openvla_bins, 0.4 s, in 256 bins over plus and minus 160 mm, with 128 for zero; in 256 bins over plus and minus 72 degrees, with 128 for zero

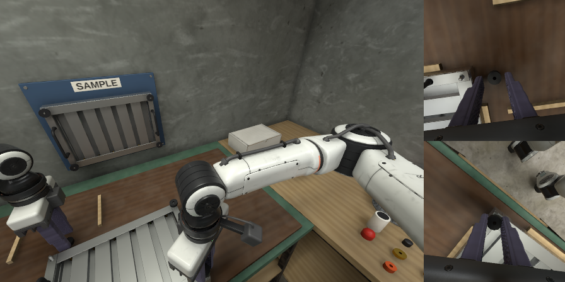R -18 287 379, 0 85 52, -50 45 -74, 23. L -397 261 457, 0 86 52, -49 -45 74, 38. Base. Camera 505, 0 -86 -52

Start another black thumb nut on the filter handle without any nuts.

128 128 128 128 128 128 1 128 140 135 128 128 128 76 128 128 128
